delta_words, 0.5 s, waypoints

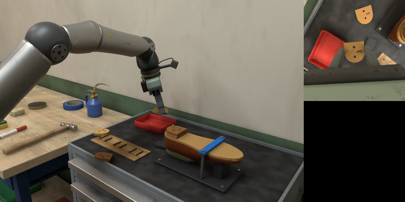R 34 333 934, 28 96 0, 2 0 -100, 48. Base. Camera 455, 0 31 95, 100 0 0

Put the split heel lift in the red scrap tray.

R left 25 down 63 away 94 tipaway 1 ccw 31 tipright 4 close 15
